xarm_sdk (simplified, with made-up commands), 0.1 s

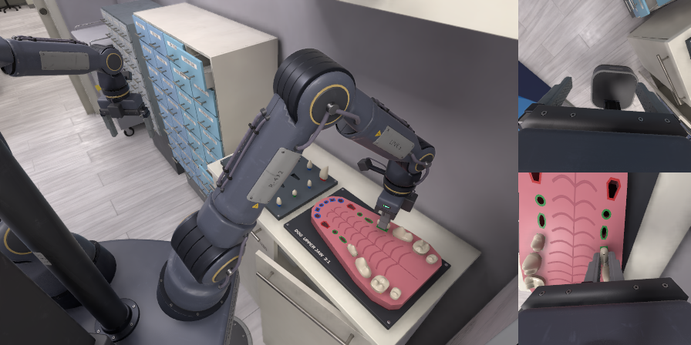R 260 -594 840, 0 0 -100, 85 -53 0, 13. L 456 133 955, 0 0 -100, 0 -100 0, 110. Base. Camera -257 -352 1454, 74 11 -66, 11 -99 -4
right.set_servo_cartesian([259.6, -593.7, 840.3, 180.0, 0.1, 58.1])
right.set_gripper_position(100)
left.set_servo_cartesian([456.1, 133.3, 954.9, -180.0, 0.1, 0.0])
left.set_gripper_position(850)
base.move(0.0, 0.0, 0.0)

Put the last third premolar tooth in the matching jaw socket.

right.set_servo_cartesian([259.9, -593.5, 833.4, 179.9, 0.0, 58.1])
right.set_gripper_position(0)
left.set_servo_cartesian([456.2, 133.2, 954.8, -180.0, 0.0, 0.0])
base.move(0.0, 0.1, 0.0)
